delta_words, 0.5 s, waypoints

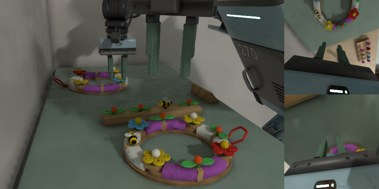R -76 220 801, 0 100 0, -96 0 -28, 29. L 41 85 360, -1 100 0, 93 1 -37, 36. Base. Camera 305, 1 33 94, 100 -2 0

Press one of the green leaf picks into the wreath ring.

R right 7 down 6 near 165 ccw 2 L right 0 tipaway 0
